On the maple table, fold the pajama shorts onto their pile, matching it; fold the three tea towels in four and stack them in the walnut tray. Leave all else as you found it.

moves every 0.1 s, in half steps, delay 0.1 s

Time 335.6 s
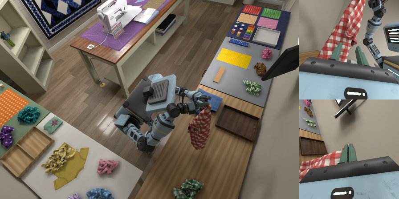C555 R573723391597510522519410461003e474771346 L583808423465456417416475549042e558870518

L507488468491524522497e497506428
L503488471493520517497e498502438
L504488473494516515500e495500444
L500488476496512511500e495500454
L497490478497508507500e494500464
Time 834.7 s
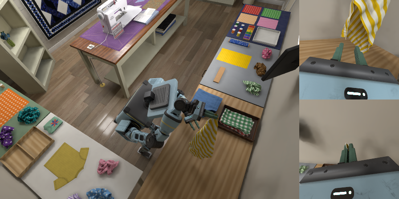C555 R581717364592510461463486408003e488766351 L576841402536504407407500464035e550876521

hold
hold
hold
hold
hold
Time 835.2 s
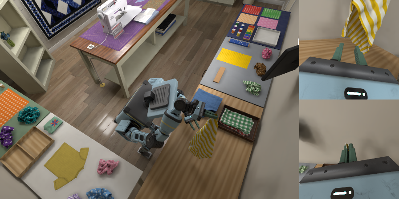C555 R581717364592510461463486408003e488766351 L576841402536504407407500464035e550876521

hold
hold
hold
hold
L505500493
L512502486
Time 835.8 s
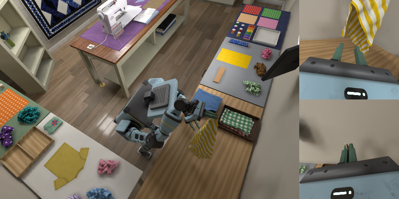C555 R581717364592510461463486408003e488766351 L576841402536504407407500464035e550876521

L520504474
L527504467
L530504461
L532504456
L528504459
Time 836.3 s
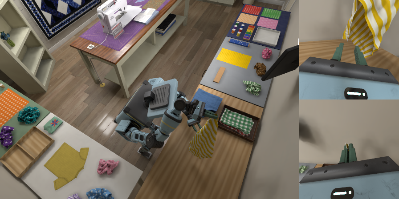C555 R581717364592510461463486408003e488766351 L583842394536504407407500464035e553875515

L525504464
L521502466
L517502467
L513504468
L513502468
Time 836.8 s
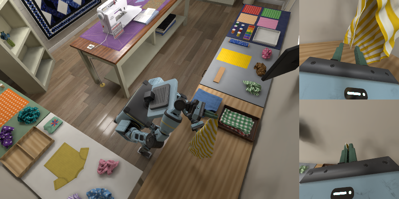C555 R581717364592510461463486408003e488766351 L589843384536504407407500464035e556874505

L512502472
L510502474
L507500481
L504500487
hold
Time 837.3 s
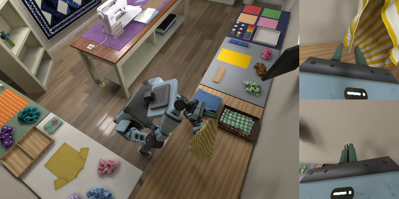C555 R581717364592510461463486408003e488766351 L591843377536504407407500464035e557873497

hold
L500500500
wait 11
L500500500500500500489
hold
hold
hold
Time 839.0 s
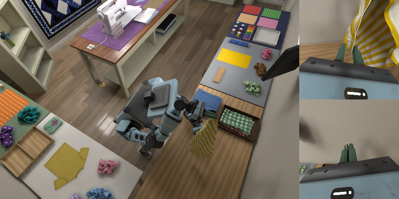C555 R581717364592510461463486408003e488766351 L591843377536504407407500464024e557873497

L500500500500500500488
hold
L500500500500500500488
hold
hold
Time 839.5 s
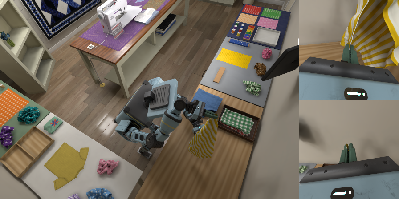C555 R581717364592510461463486408003e488766351 L591843377536504407407500464002e557873497

hold
hold
hold
hold
hold
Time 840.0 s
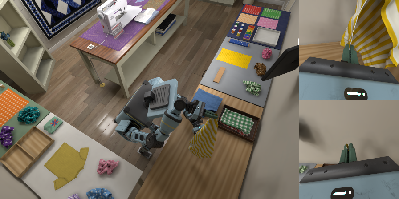C555 R581717364592510461463486408003e488766351 L591843377536504407407500464002e557873497

hold
hold
hold
hold
hold
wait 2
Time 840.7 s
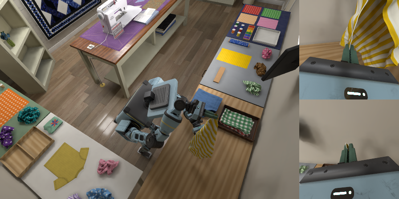C555 R581717364592510461463486408003e488766351 L591843377536504407407500464002e557873497

R500500500498500502500 L500498502
R498502498 L501498504
R495504497494498503500 L501498508502500498500
R493506495493498505500 L502496512
R493508495489498510500 L504494515503500495500
R491510495487496510500 L505494519505500495500
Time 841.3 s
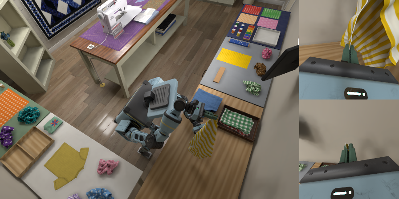C555 R580718364592512462464482408003e488767349 L592843378536504407407501464002e557872499

R489512494486496512500 L505494521505500495500
R487514492486496512500 L504494524507498495500
R487516494482494515500 L504494528507498495500
R487518492480494515500 L507492529507500493500
R484518490480494517500 L507490529507500493500
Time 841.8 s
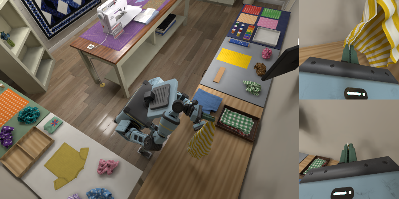C555 R577721362592517464471465411003e485767346 L593841384537508407407507463002e560869505

R482518491479492518500 L507490531509498493500
R482518489477492518500 L507488531509498493500
R482520489477492518500 L507490533509500493500
R482520489479490518500 L505490534509500493500
R482520491477490518500 L505488534511500490500e514468534
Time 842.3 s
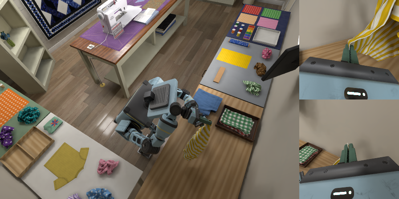C555 R572726359591525466484444419003e481767341 L595838393538512408408516464002e563863513

R482522489477490518500 L505488532511500490500e512466535
R482522491477490518500 L507490531511500492500e509470531
R482520489479490518500 L505488530509500493500e507472529
R484520490479490518500 L504488528509498493500
R484520490480490517500 L504488528509498493500
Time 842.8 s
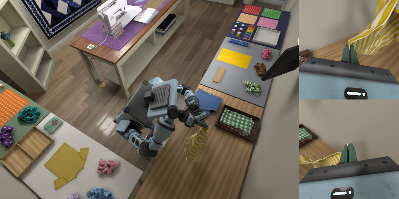C555 R567733356589533469504426433003e477769336 L597835403540518410410528465002e566854524

R484520490480490515500 L502490526509500493500
R484520490480488515500 L501488522509500493500
R484520490482488515500 L501486522511500492500
R484520490482490515500 L501488522511500494500
R484520490482490515500 L500486522511500492500
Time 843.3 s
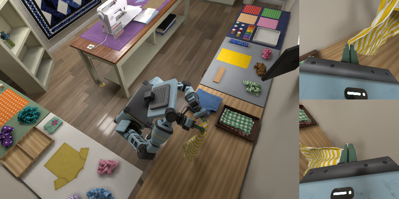C555 R563738354587541471522417449003e473770332 L597832409542523412413537468002e567847529

R484520490480488515500 L500486522511498492500
R484522490480488515500 L500484522511498492500
R484524488482488515500 L500484524513500492500
R482524489482488515500 L500482524513500492500
R482522489482488515500 L500482522513498492500
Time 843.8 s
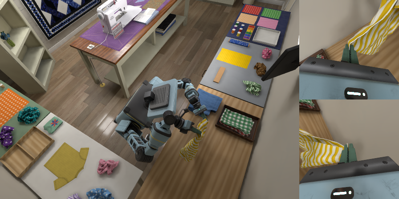C555 R558744351584548473538414467003e470772329 L597828416545529415416546472002e567841534

R482522491482486517500 L500482522513498490500
R484524490480486517500 L500482522513500490500
R484524490480486515500 L498480523513500492500
R482524491482486515500 L497480521513500492500
R482524489484486515500 L499480520513500492500
